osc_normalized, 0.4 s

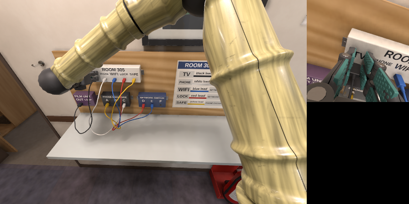R 747 223 318, 93 -15 -33, -16 -99 0, 20. Head -7 36. Camera 137 -11 573, 80 -10 -59, -13 -99 0

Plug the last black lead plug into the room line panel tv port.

[-0.012, 0.003, 0.003, 0.002, 0.000, 0.005, 0.39, 0.000, 0.000]
